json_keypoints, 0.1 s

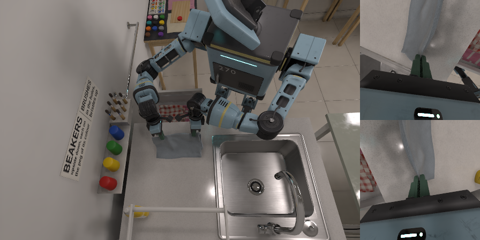R 533 -216 1006, 20 27 -94, 80 51 31, 3. L 445 -77 1009, 33 4 -94, -80 -52 -30, 3. Base. Camera 782 149 1975, -34 -30 -89, -48 87 -11
{"right": {"points": [509.5, -249.0, 1119.3, 523.7, -222.4, 1002.5, 542.3, -210.4, 1009.8]}, "left": {"points": [405.4, -81.8, 1122.2, 435.7, -83.0, 1005.5, 454.0, -71.1, 1012.4]}, "base": [0.0, 0.0, 0.000]}

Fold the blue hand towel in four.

{"right": {"points": [509.7, -248.1, 1121.3, 524.4, -221.6, 1004.6, 543.2, -209.4, 1012.1]}, "left": {"points": [405.7, -81.5, 1124.0, 436.1, -82.5, 1007.3, 455.0, -70.3, 1014.5]}, "base": [0.1, 0.0, 0.000]}
